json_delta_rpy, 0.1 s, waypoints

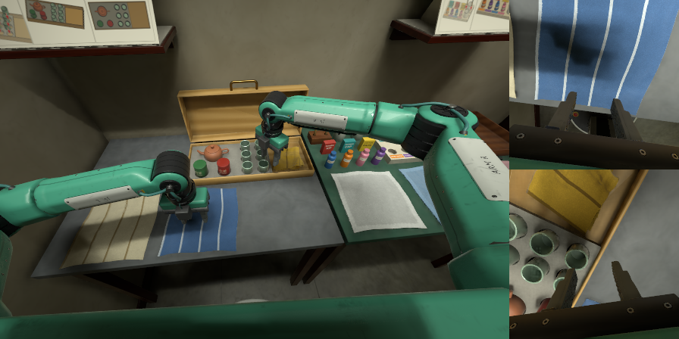R 631 -85 114, 1 -1 -100, -77 -63 0, 50. L 407 158 101, -1 0 -100, 3 -100 0, 50. Base. Head -3 49. Camera 131 -4 624, 66 -3 -75, -5 -100 0

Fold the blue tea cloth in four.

{"right": {"position": {"x": -33.2, "y": 62.3, "z": -6.0}, "rotation": {"roll": -0.1, "pitch": 0.4, "yaw": 16.7}}, "left": {"position": {"x": -18.0, "y": 0.5, "z": -10.2}, "rotation": {"roll": 0.3, "pitch": -0.4, "yaw": 0.1}}, "base": {"forward": -0.1, "left": 0.1, "turn_left": 0.0}, "head": {"pan": 0.2, "tilt": 0.0}}
